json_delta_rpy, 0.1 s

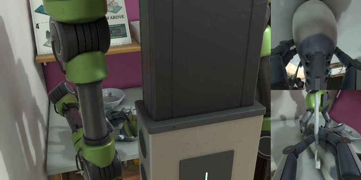R 351 143 863, 74 63 -24, 66 -63 40, 4, tips 0 -9 145, 12 13 146, -12 11 146. L 436 199 810, 1 -37 -93, 94 -31 14, 82, tips 0 49 145, 12 -53 146, -12 -48 146. Base. Camera -625 241 1458, 89 -19 -42, -23 -97 -5

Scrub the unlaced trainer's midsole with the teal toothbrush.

{"right": {"position": {"x": 1.4, "y": 3.0, "z": -0.6}, "grip": 0.00}, "left": {"grip": 0.53}}
